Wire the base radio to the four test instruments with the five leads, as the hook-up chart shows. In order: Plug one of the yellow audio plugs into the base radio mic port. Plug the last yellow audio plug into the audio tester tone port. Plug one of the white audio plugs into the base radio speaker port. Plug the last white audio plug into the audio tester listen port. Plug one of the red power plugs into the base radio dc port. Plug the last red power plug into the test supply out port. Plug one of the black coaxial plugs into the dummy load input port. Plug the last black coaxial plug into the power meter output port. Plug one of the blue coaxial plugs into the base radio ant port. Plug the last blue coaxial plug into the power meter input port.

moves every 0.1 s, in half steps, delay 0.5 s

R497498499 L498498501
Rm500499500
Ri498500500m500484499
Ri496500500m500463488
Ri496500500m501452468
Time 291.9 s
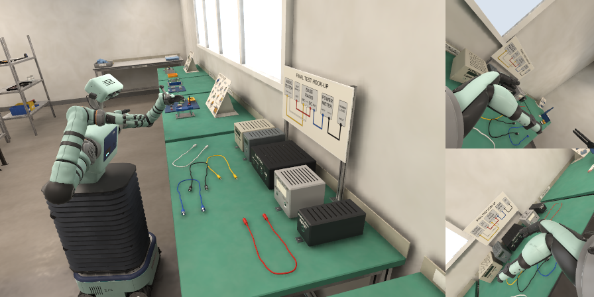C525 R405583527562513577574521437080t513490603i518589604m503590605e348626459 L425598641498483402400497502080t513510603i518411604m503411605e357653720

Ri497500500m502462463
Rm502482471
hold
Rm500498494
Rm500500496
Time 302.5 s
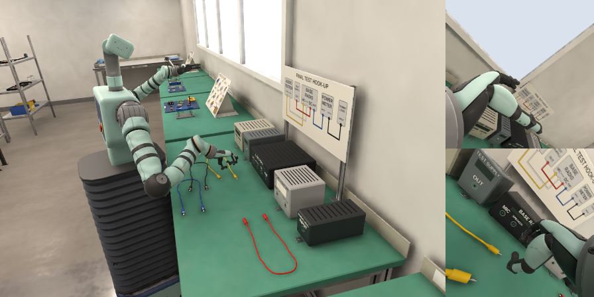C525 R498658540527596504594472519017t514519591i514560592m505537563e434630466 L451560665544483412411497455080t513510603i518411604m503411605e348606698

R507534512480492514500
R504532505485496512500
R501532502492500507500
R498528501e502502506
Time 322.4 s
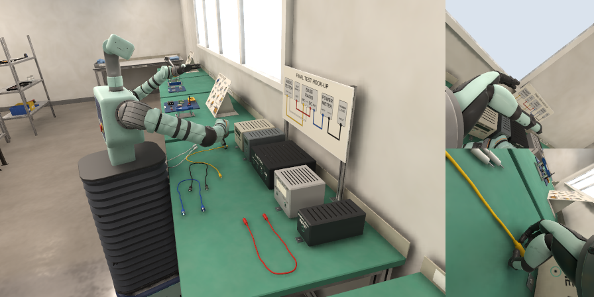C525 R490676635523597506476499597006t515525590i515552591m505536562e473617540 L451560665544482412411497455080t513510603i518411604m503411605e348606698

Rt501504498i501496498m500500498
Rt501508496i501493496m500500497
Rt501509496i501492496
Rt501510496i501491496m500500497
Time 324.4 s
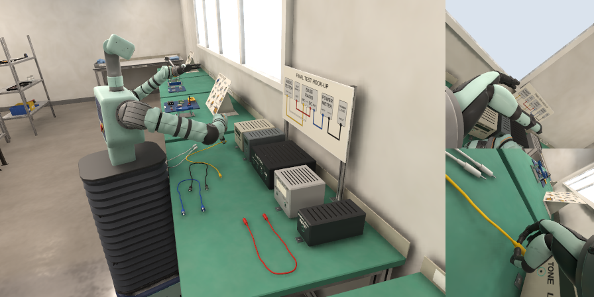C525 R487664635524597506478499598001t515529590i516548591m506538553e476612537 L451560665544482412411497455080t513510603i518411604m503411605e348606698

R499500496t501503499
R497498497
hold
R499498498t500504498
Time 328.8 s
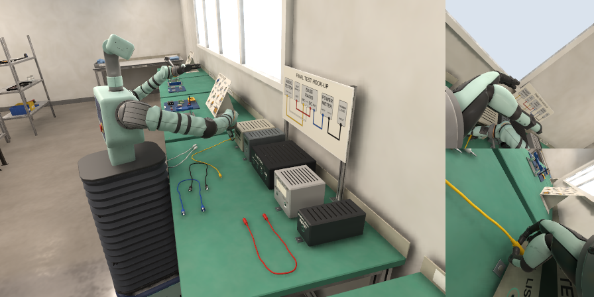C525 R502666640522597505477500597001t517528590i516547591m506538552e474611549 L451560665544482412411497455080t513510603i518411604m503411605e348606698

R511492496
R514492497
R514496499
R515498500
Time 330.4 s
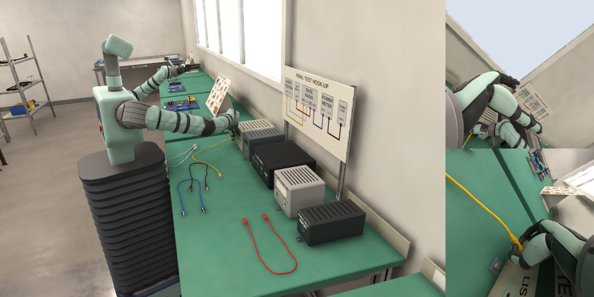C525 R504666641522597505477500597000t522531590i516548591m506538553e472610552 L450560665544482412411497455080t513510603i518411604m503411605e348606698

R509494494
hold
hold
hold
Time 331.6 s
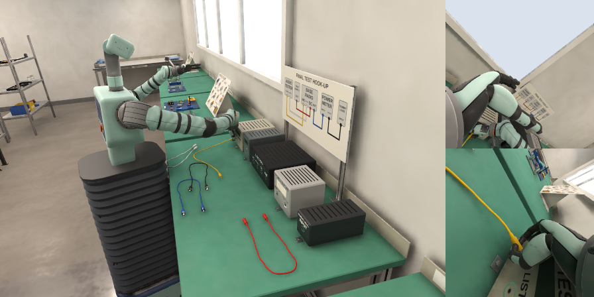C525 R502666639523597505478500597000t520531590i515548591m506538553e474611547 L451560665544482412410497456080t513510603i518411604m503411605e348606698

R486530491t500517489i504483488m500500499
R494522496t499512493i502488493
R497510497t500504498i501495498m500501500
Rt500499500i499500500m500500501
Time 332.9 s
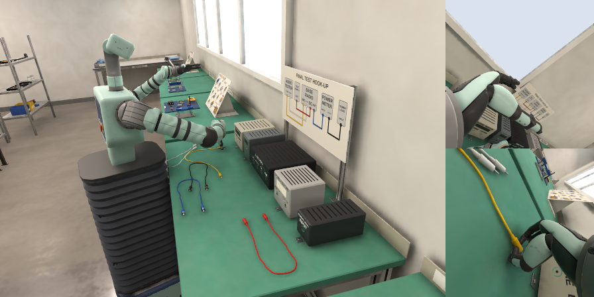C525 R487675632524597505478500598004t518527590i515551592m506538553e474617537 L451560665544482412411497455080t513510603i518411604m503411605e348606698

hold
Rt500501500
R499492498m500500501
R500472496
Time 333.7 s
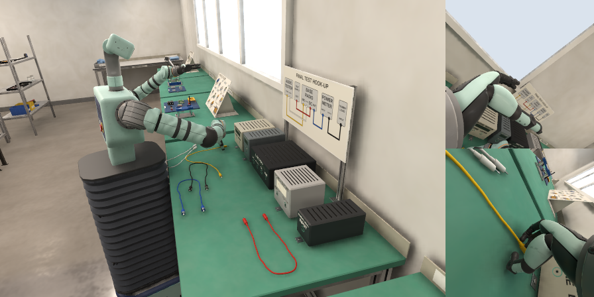C525 R487675632524597505478500598015t514520590i514559592m506537562e474617537 L451560665544482412411497455080t513510603i518411604m503411605e348606698

R498446490512500502500
R500468494509500501500
R500486496
R499494498
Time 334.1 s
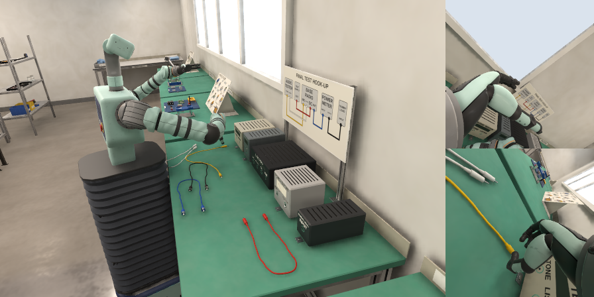C525 R487661631524597509478497598015t514520590i514559592m506537562e478610533 L451560665544482412410497456080t513510603i518411604m503411605e348606698

hold
hold
hold
R502518506494500500500
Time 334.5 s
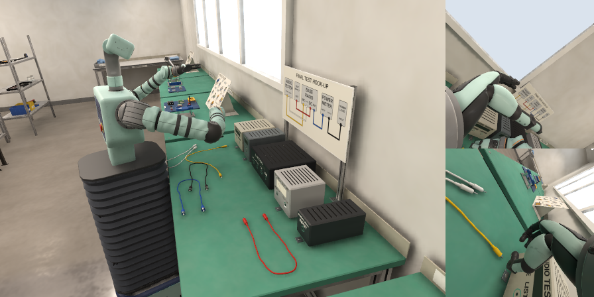C525 R487653630524596514478491597015t514520590i514559592m506537562e479608529 L451560665544482412411497455080t513510603i518411604m503411605e348606698

R507544517486498501500
R509564522487498501500
R508572520494500500500
R504564511497500499500
R501550502
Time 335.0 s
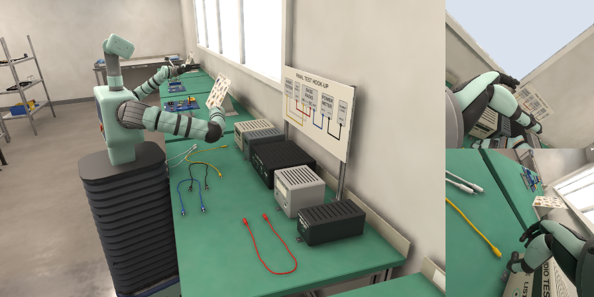C525 R487655631524596512478493597015t514520590i514559592m506537562e479608531 L451560665544482412411497455080t513510603i518411604m503411605e348606698

R499534498
R499522498
R499512496500500500500
hold
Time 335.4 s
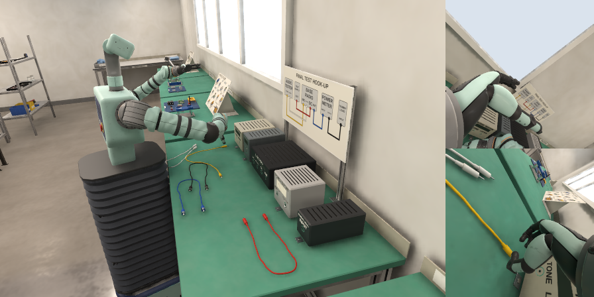C525 R489670636523597506477499597015t514520590i514559592m506537562e475614539 L451560666544482412411497455080t513510603i518411604m503411605e348606698

hold
Rt500502500i500498500
Rt500504500i500496500
hold
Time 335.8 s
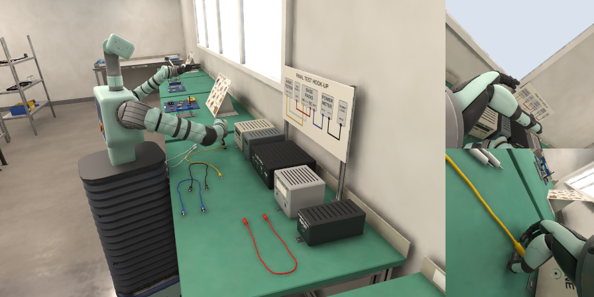C525 R489676636523597506477499597015t514520590i514558591m506537562e473617541 L451560665544482412411497455080t513510603i518411604m503411605e348606698

Rt500504500i500496501
Ri500496501
Ri500496501
Rt500502500i500496501
Rt500502500i500496501
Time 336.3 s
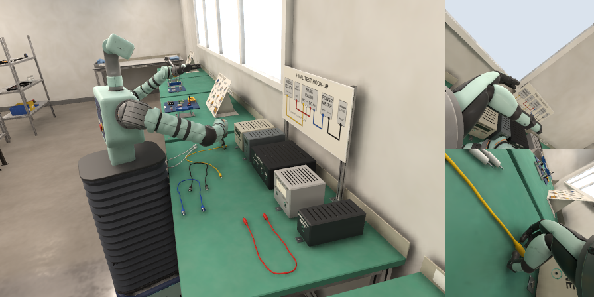C525 R489676636523597506477499597011t514523590i514556591m506537562e473617541 L451560665544482412411497455080t513510603i518411604m503411605e348606698

Rt500503500i500496501
Ri500496501
Rt500498500i500501500
Rt501502499i501498499m500500499
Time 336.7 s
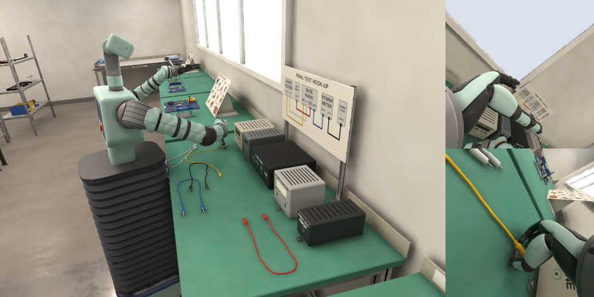C525 R489676636523597506477499597006t514526590i515552591m506537562e473617541 L451560665544482412411497455080t513510603i518411604m503411605e348606698

Rt501506497i501494497m500500497
Rt501509496i501491496
Rm500500497
Rt501509497i501492497m500500497
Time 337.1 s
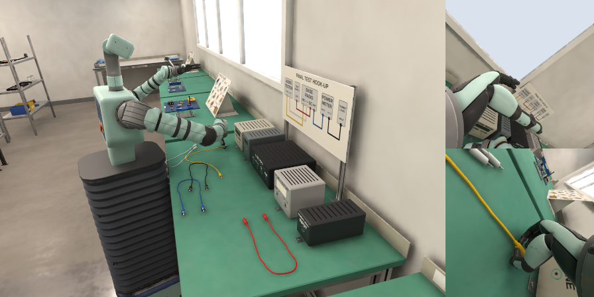C525 R489676636523597506477499597003t514527590i515549591m506537562e473617541 L451560665544482412411497455080t513510603i518411604m503411605e348606698

hold
Rm500500497
Ri502491496
R499498498
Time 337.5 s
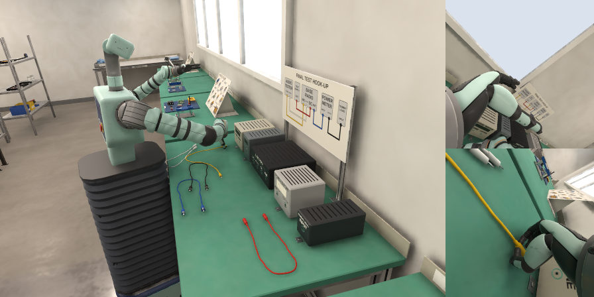C525 R489676636523597506477499597001t514528589i516548590m506537560e473617541 L451560665544482412411497455080t513510603i518411604m503411605e348606698

R499482498m500500498
R500464494504500499500
R500444485514500499500t501506497i499494497m500500498
R500434474524500501500t501503499i498497499m500501498
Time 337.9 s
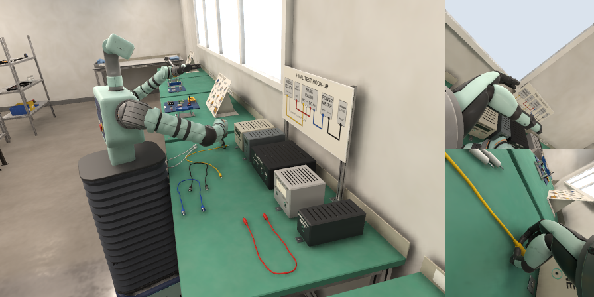C525 R489676636523597506477499597001t514529590i516548590m506537556e473617541 L451560665544482412411497455080t513510603i518411604m503411605e348606698

R501438452530500501500t501504498i499496498
R503444432530500499500t502506498i501495497
R504450419516500498500t502507497i502493496
R505456410t502508496i502492495
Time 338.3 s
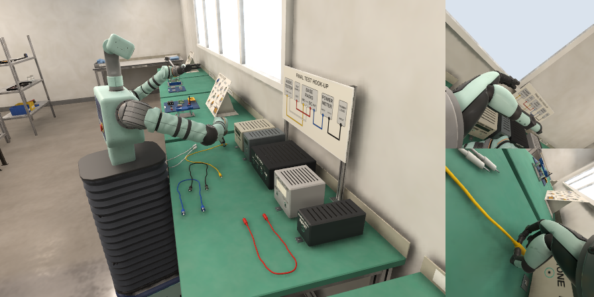C525 R489669635524597510477495597001t514529590i517547591m506537554e475615537 L451560666544482412410497456080t513510603i518411604m503411605e348606698

R506462405496500500500t501509496
R507468403494500500500i501491495
R509480402493500498500t501510496i500490495
R512494399493500498500
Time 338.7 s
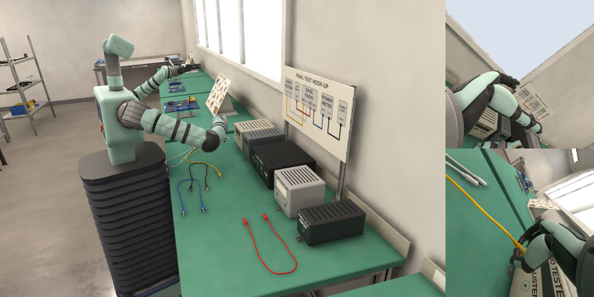C525 R490657622525593528478478595002t515528590i516548591m506538553e477614516 L451560665544482412411497455080t513510603i518411604m503411605e348606698

R512510401491500499500
R513522402491500499500
R516530403486500501500
R517534407480500504500
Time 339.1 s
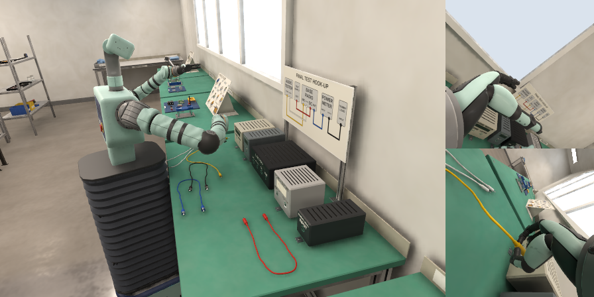C525 R492651601527593524478481596001t514529590i518547591m506538553e477606497 L451560665544482412410497456080t513510603i518411604m503411605e348606698

R517536412481500505500
R514534417483502507500
R511528435489500504500t502509496i501492495
R508518456t502505498i501495497
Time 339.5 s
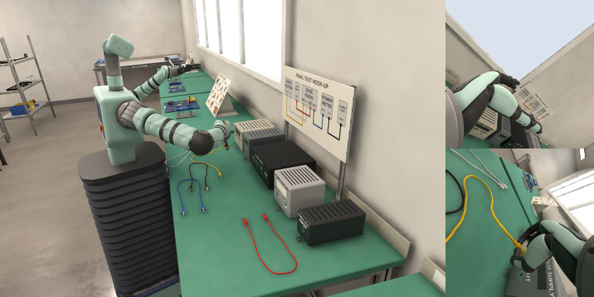C525 R495655580527595517478489597001t514529590i516547591m506538553e471599482 L451560665544482412411497455080t513510603i518411604m503411605e348606698

R505508474498500501500t502504499i501496498
R501504487
hold
R499498496t500505498
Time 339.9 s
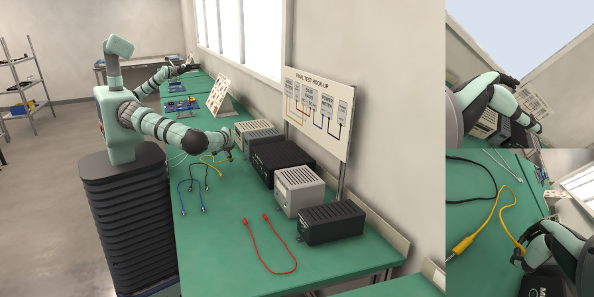C525 R498663562524597506478499598001t514529590i516547591m506538553e467595475 L451560665544482412411497455080t513510603i518411604m503411605e348606698

hold
hold
hold
hold
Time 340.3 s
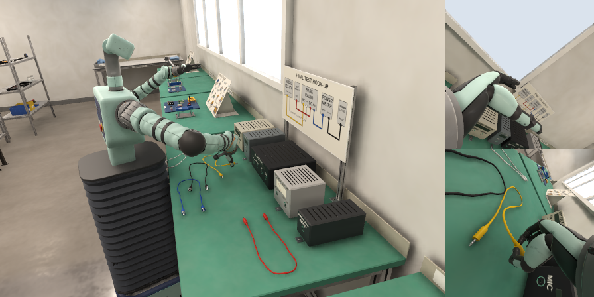C525 R499665559523597506478500598002t516528590i516548592m506538553e466595473 L451560665544483412411497455080t513510603i518411604m503411605e348606698

R498498501
hold
R498498501
hold
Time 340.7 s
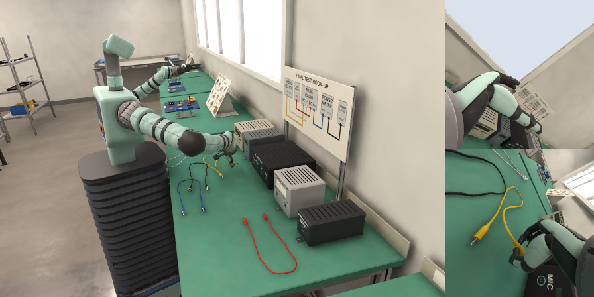C525 R499665558523597506478500598002t515528590i516548592m506538553e466595473 L451560665544483412411497455080t513510603i518411604m503411605e348606698

R498496501
hold
R500498500
R519498503500496500500
R540500508500494500500
R559502513500492500500
R566500515498488501500t500506498i501494496
R555498513500490500500t500507497i501493495
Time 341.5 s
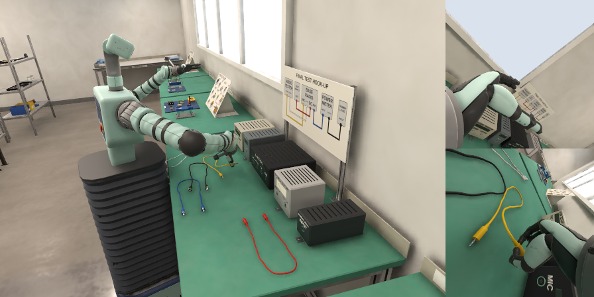C525 R499665559523597506478500598002t515528590i516548592m506538553e466596473 L451560665544483412411497455080t513510603i518411604m503411605e348606698

R538498509500496500500t500508497i501492495
R521496505t501509496i501491495
R509494501t501508497i501492496
R502496499t501504499i501495498
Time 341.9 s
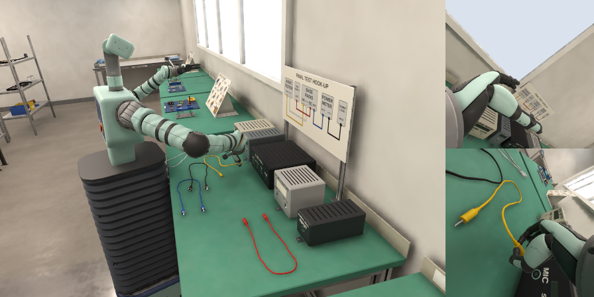C525 R511666561522597507471500596002t515528590i516548592m506538553e470601481 L451560665544483412411497455080t513510603i518411604m503411605e348606698

hold
hold
Rt500505498i501495497
hold
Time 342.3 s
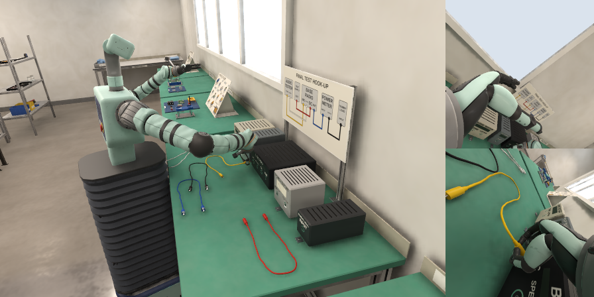C525 R517666563521597507469500595001t515528590i515547591m506538553e472603485 L451560665544483412411497455080t513510603i518411604m503411605e348606698

R499498498500504500500
R499498498500508500500
R499498498
R502498499500502500500
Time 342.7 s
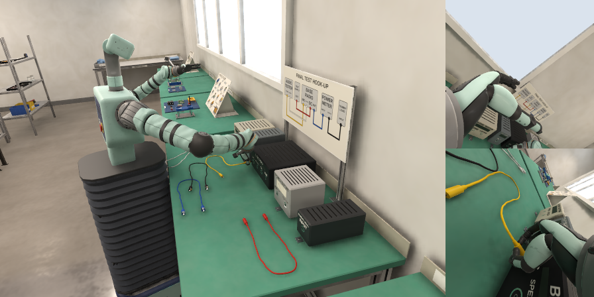C525 R518666563522597507470500595002t516528591i516547591m506538553e472603485 L451560665544483412411497455080t513510603i518411604m503411605e348606698

R504498500
R504496500
hold
R502496499
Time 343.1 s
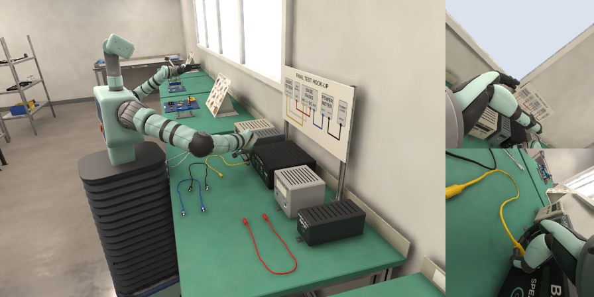C525 R518666563522597506473500596002t515528591i515547591m506538553e472602485 L451560665544482412411497455080t513510603i518411604m503411605e348606698

R503498501
R503498501
R504496500
R506496500
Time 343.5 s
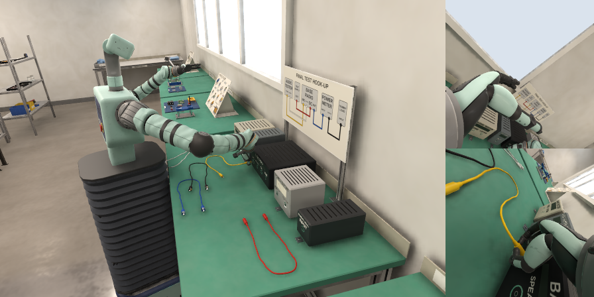C525 R519666563522597506473500596002t515528591i515547591m506538553e472603486 L451560665544483412411497455080t513510603i518411604m503411605e348606698

Rt499507497i501494497
Rt499508496i501493496
Rt500509496i502492496
Rt500510496i502491495
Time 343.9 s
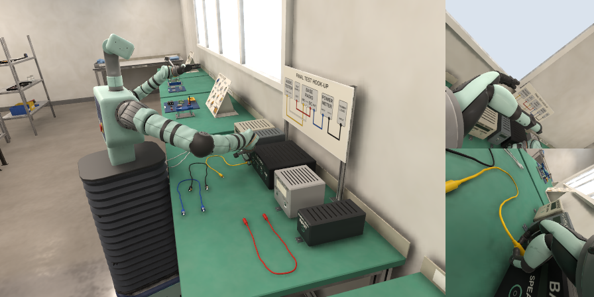C525 R520666563521597506473500596002t516528591i515547591m506538553e473603486 L451560665544483412411497455080t513510603i518411604m503411605e348606698

Rt500513494i502488493
R504498499t501517490i502484489
R504500500t501518489i502484488
R506498500i502483488
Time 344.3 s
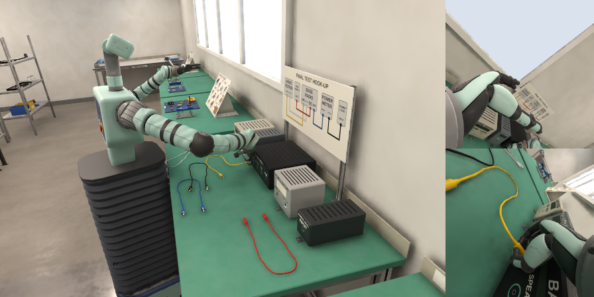C525 R520666563522597506473500596002t516528590i516547591m506538553e473603487 L451560665544482412411497455080t513510603i518411604m503411605e348606698

R507494497
R508494499
R507494502
R508494503
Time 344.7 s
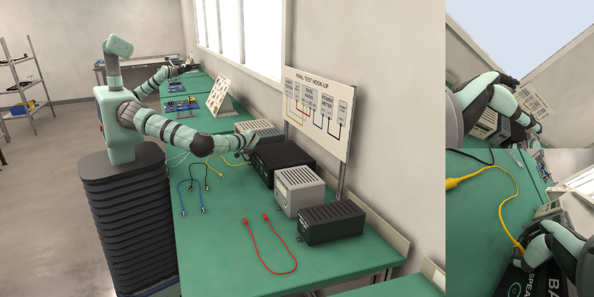C525 R520667563522597506473500596001t516529590i516547591m506538553e473604487 L451560665544482412411497455080t513510603i518411604m503411605e348606698

R508498503
R510500503e505496507
R511500500
R512498497
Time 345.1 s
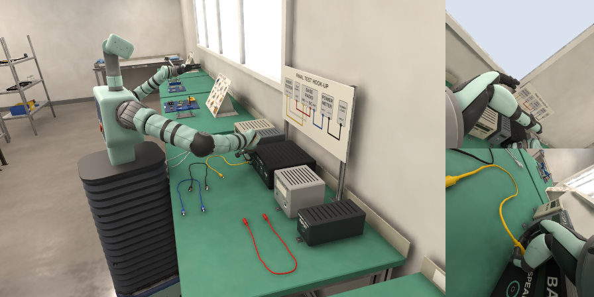C525 R521666563522597506473500596000t516530590i516547591m506538553e473604488 L451560665544482412411497455080t513510603i518411604m503411605e348606698

R514496499
R515494500
R513494501500502500500t500517491i504482487
R512496502
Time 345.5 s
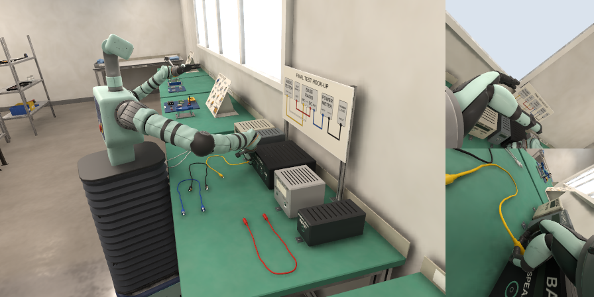C525 R522666563522597506473500596000t517530589i516547591m506538553e474603488 L450560665544482412411497455080t513510603i518411604m503411605e348607698

R512498504t500517490i503483488
R514500503
R516500502
R515498500
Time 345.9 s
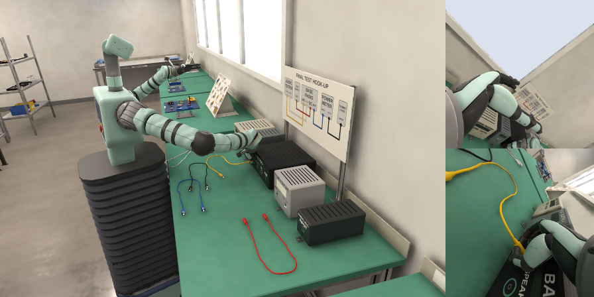C525 R523666564522597506473500596000t517530589i516547591m506538553e474603489 L451560665544482412411497455080t513510603i518411604m503411605e348607698

hold
hold
hold
R504496500
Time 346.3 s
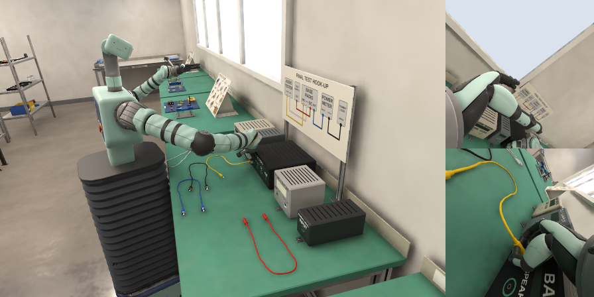C525 R523666564522597506473500596000t518530589i516547591m506538553e474604490 L450560665544482412411497455080t513510603i518411604m503411605e348607698

R497496499
R496496500
R493496498
R491496499
R491496499t501516492i503484490
